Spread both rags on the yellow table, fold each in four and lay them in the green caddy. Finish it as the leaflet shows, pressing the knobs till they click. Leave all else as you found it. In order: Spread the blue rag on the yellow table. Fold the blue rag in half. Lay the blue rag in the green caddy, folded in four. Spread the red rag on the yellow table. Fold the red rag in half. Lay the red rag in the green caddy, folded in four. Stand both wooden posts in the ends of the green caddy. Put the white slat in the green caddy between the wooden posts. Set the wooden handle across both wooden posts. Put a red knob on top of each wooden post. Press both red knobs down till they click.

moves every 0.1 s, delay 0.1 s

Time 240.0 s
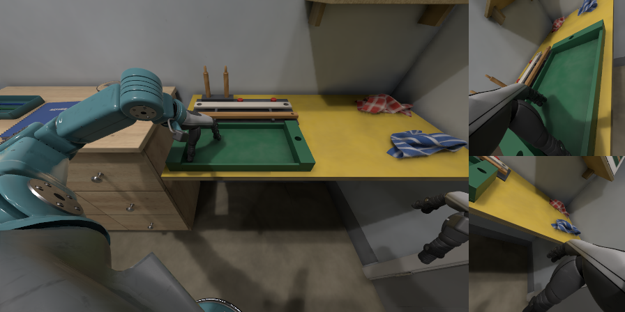C547 R595581278500600500559500581096t515488623i521606624m504606625e618556199 L478581336500600500441500419096t515512623i521394624m504394625e395559310 E536547

hold
R500497500 L500497500
R500491499e495500501 L500491499e498488499
R499483499e491497500 L499484499e496478497
R499477499501500499500e490490499 L499477499501500499500e496471496
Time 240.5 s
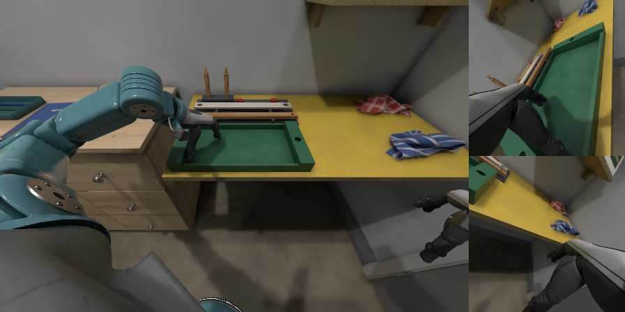C547 R595580278500600500559500581096t515488623i521606624m504606625e618558200 L478580337500600500441500419096t515512623i521394624m504394625e396559311 E536547

R500473500e490487500 L500473500e498472498
R500473500e490485501 L500473500e500475499
R500476500e491484499 L500476500e501479498
R500478500e491483498 L500478500e502482498
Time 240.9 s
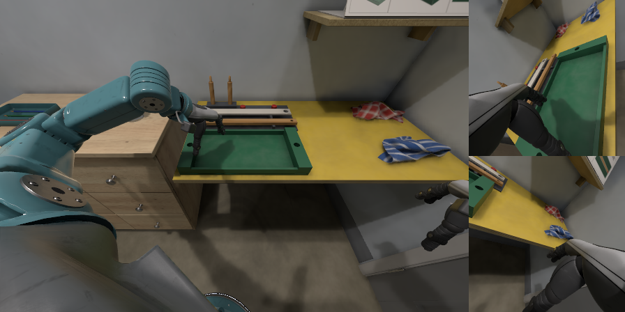C547 R598579283501600501559499581096t515488623i521606624m504606625e617563205 L481579341501600501441501419096t515512623i521394624m504394625e398558315 E536547

R500478500e491483498 L500478500e503483498
R500480500e491483498 L500479500e502483498
R500481500e492484498 L500480500e502483498
R500482500e492485499 L500481501e502484498
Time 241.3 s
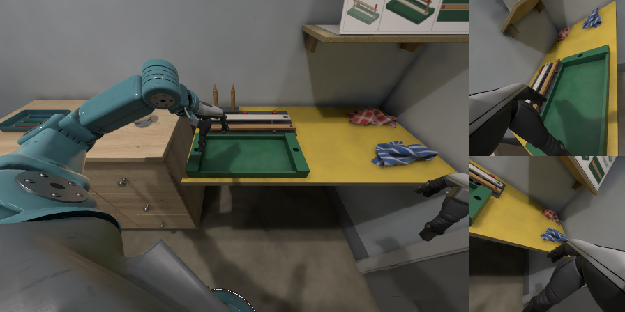C547 R601580287501600501559499581096t515488623i521606624m504606625e617566208 L484580346501600501441501419096t515512623i521394624m504394625e402560318 E536547

R500482501e491486500 L500482501e503485498
R500483501e490488500 L501484500e503485497
R501488500499500501500e490489498 L501487500500500501500e502485496
Re491497499 Le501491497
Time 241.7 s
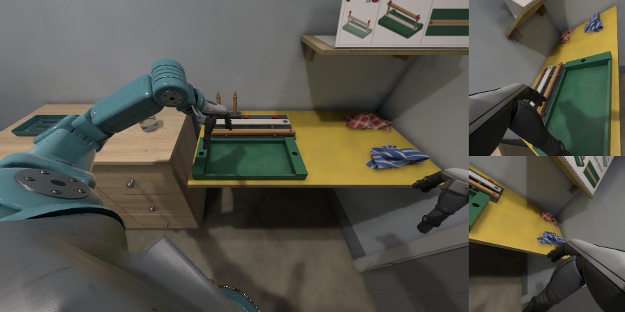C547 R604581291501600501559499581096t515488623i521606624m504606625e615568212 L487581349501600500441501419096t515512623i521394624m504394625e405562320 E536547

R501500501
hold
L500499501
hold
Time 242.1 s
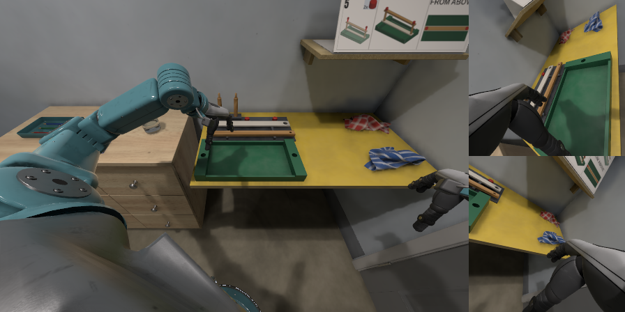C547 R605583292500600500559500581096t515488623i521606624m504606625e614570212 L488583350500600500441500419096t515512623i521394624m504394625e406562320 E536547

hold
E488493
E461479
E430462
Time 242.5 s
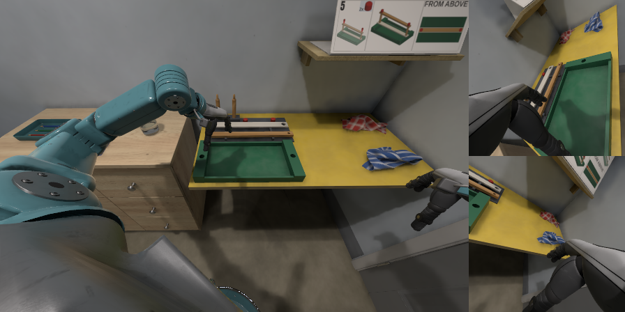C546 R603583295500600500556500583096t515488623i521606624m504606625e614570215 L485583350500600500444500417096t515512623i521394624m504394625e404562318 E535546

E407450
E403448
E421458
E452475
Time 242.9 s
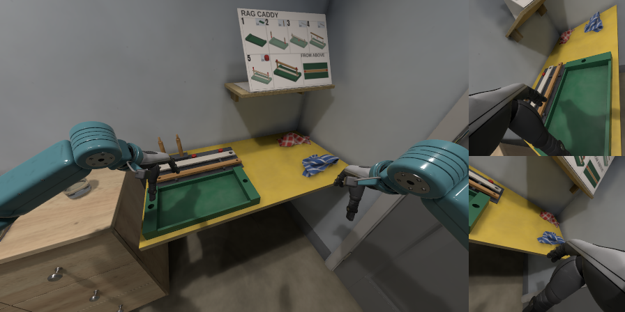C536 R577587323500600500526500596096t515488623i521606624m504606625e613574251 L447587336500600500473500404096t515512623i521394624m504394625e381566280 E516536

hold
hold
hold
hold
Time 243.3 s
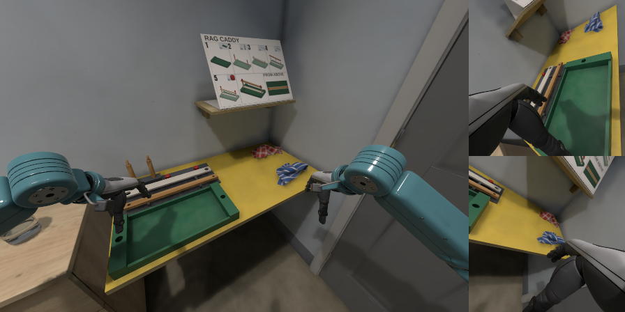C531 R560589333500600500510500599096t515488623i521606624m504606625e608576269 L429589325500600500490500401096t515512623i521394624m504394625e374568258 E506531

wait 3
Li499500500m500510500
Li497500500m500534493
Li495500500m501555471
Li495500500m502549457
Lm502527462
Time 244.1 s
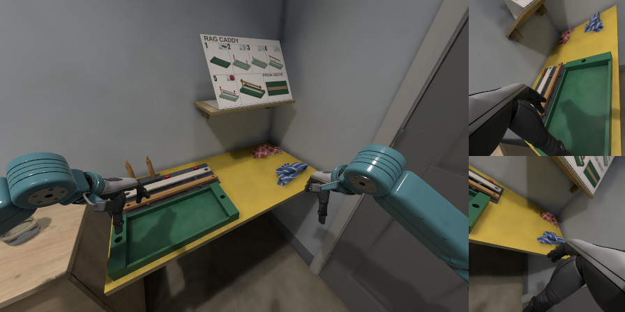C531 R560589333500600500510500599096t515488623i521606624m504606625e608576269 L429589325500600500490500401085t515512623i518395624m504430617e374568258 E506531

Lm501508479
Lm500503492
Lm500500494
hold
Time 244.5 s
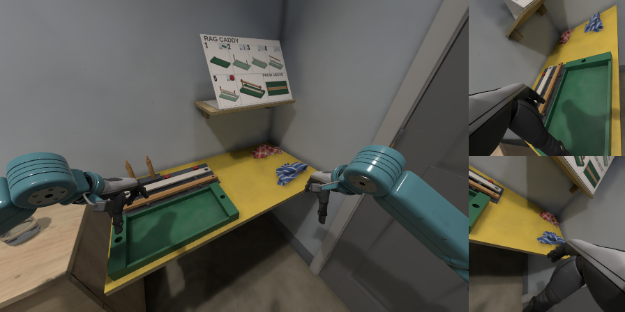C531 R560589333500600500510500599096t515488623i521606624m504606625e608576269 L429589325500600500490500401072t515512623i515395624m506456579e374568258 E506531

hold
Ri499500500m500491500
Ri497500500m500470494
Ri495500500m501447474
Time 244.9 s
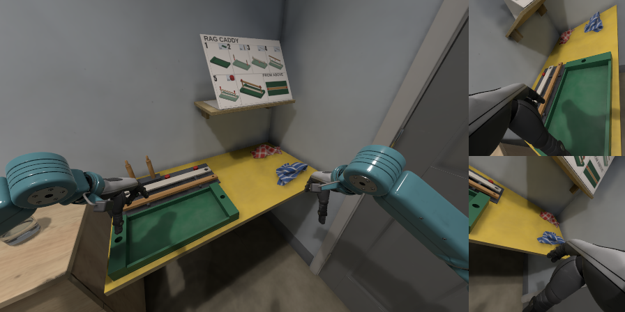C531 R560589333500600500510500599096t515488623i521606624m504606625e608576269 L429589325500600500490500401072t515512623i515395624m506456574e374568258 E506531

Ri495500500m502449453
Rm502470457
Rm501491475
hold
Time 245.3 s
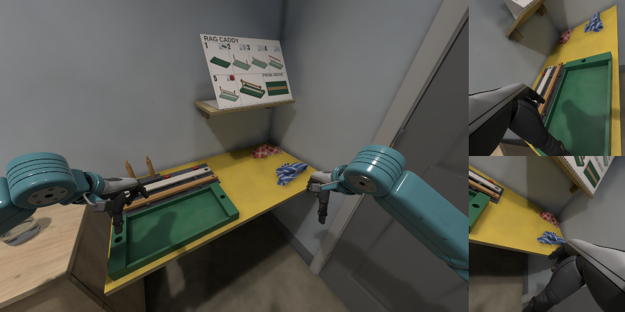C531 R560589333500600500510500599072t515488623i516605624m506545583e608576269 L429589325500600500490500401072t515512623i515395624m506456574e374568258 E506531

Rm500500498
hold
hold
R500500499t500503501i500491502 L509500498500501500500t500497501i500509502
R501501498t500509502i500486502 L520501496500502500500t500491502i500514502
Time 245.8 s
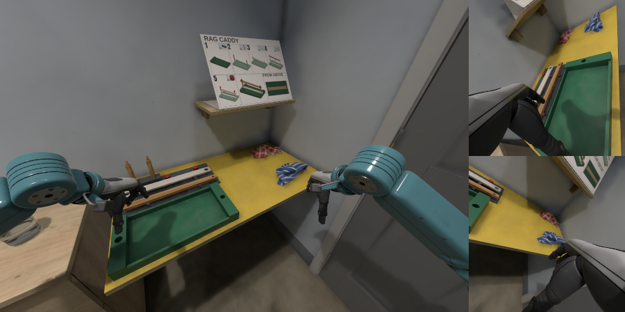C531 R560589333500600500510500599072t515488623i515605624m506544575e608576269 L430589325500600500490500401072t515512623i515395624m506456574e374568258 E506531

R502502498t500511501i500484501 L534502493500503500500t500489501i500516501
R502502497500499500500t500512500i500488500 L545502491500504500500t500489500i500512500
R501502496t500510500i500489500 L551502489500505500500t500490500i500511500
R502502496500499500500t500511500i500488500 L553502489500505500500t500489500i500512500e534512537
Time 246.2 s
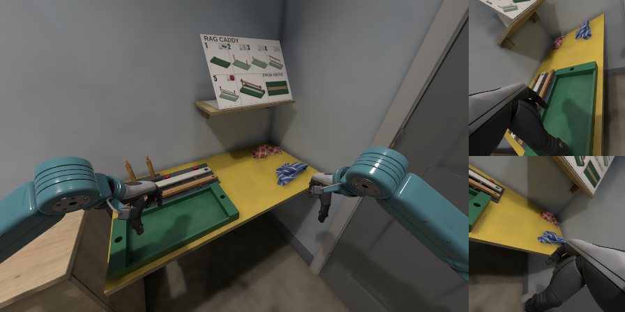C531 R561589332500600500510500600052t515499625i515588625m506544575e609576268 L443589323500600500486500401052t515501625i515412625m506456574e382575268 E506531

R502502497500499500500t500512500i500489500 L553502489499505499500t500488500i500511500e531499536
R502502497t500511500i500495500 L552501489499506499500t500489500i500505500e529489535
R502502496500499500500t500510500i500496500 L552502489500506500500t500490500i500504500e531484534
R502502496t500502500i500494499m500500499 L552502488500505500500t500498500i500505499e534482533
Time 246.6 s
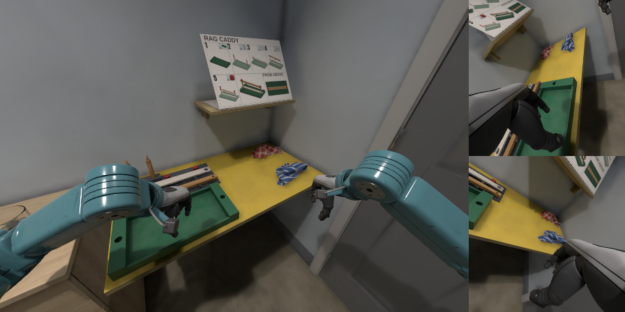C531 R561590330500600500508500600031t515514625i515576626m506544575e610577266 L468590317500600500477500403031t515486625i515424626m506456574e395575283 E506531

R502502497500499500500t501515497i502479495m500500497 L552502488500505499500t501485498i502520496m500500498e537479531
R502502497500499500500t500502500i499500500m500499500 L552503489500505499500t500498500i500501500m500500501e538476529
R502502497t500508499i500497500m500499500 L552503489499505500500t500492499i500504500m501500500e542477526
R502502496500499500500t499497501i499510502m500500502 L552502489499506500500t499503501i498490502m500500501e545480521
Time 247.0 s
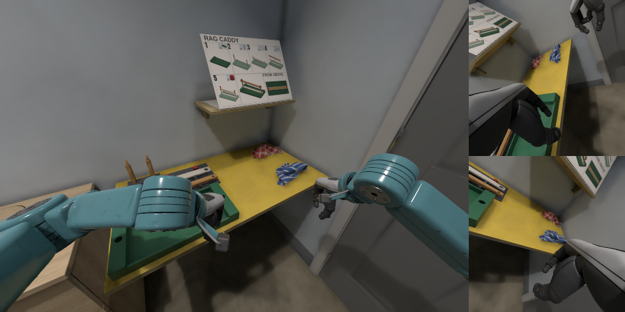C531 R562591329500600500507500600015t516524623i516563623m506544573e611577265 L488591313500600500471500404016t516477624i516436624m506456573e411567297 E506531

R502502496 L552502489500506499500e547488515
R501501497500499500500 L549502489500505499500t500503500i500495500e546495509
R501501498 L538501491500504499500i500498500
R501501498t500499500 L526501494
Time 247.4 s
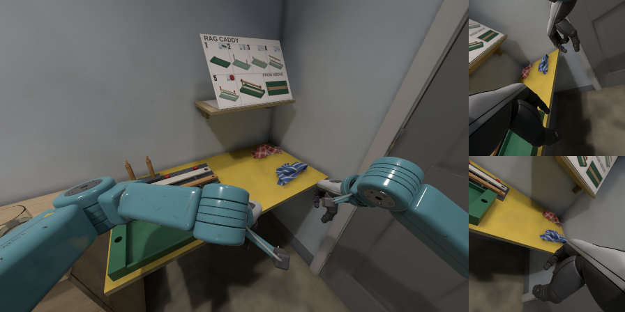C531 R563592328500600500505500600022t515521624i515572625m506544575e612578263 L511592308500600500463500407023t515479624i515427625m506456574e431561304 E506531

L513501497
hold
hold
hold
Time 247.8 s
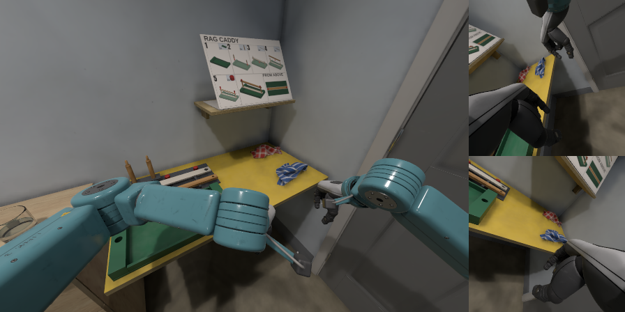C531 R563592327500600500505500600022t515521624i515573625m506544575e613578262 L516592307500600500462500408023t515480624i515426626m506456574e438561305 E506531

L500500500500501500500 B503499502
B510496507
B521491515
L500501502 B533487523
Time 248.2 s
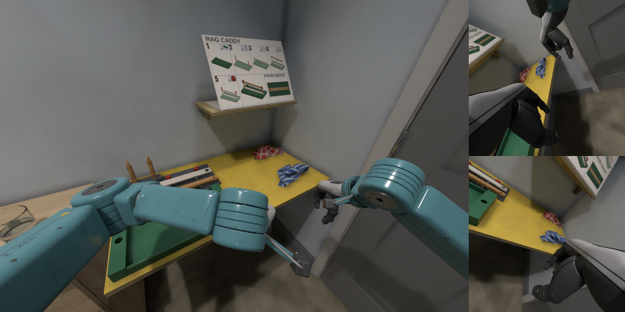C531 R563592328500600500505500600023t515521624i515573625m506544575e613578261 L517592307500600500461500408023t515480624i515426626m506456574e438561305 E506531

B543483530
B550481535
B554479538
B557478540
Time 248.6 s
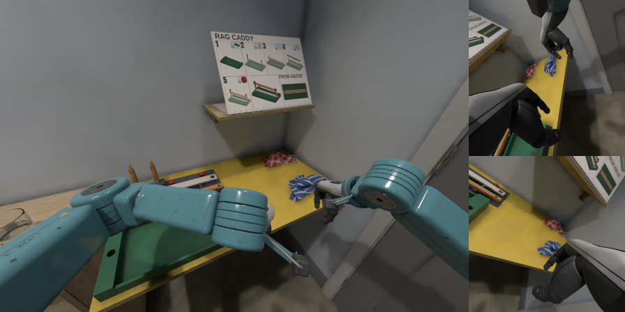C531 R563592327500600500505500600023t515521624i515573625m506544575e612578258 L516592307500600500461500408023t515480624i515426626m506456574e438561303 E506531

B558478541
B557479540
B552480537
B546482532
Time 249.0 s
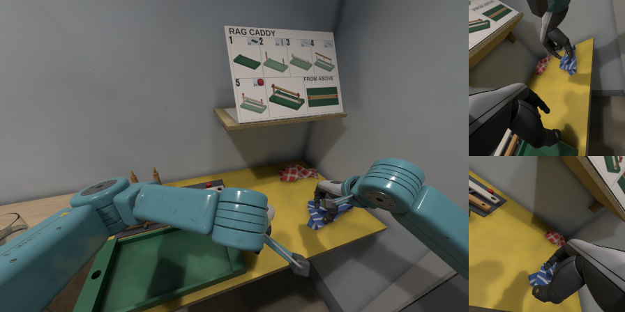C531 R563592327500600500505500600023t515521624i515573625m506544575e612577258 L516593307500600500461500408023t515480624i515426626m506456574e438561303 E506531

L500499499 B538485527
B528489520
B517493512
B507497505
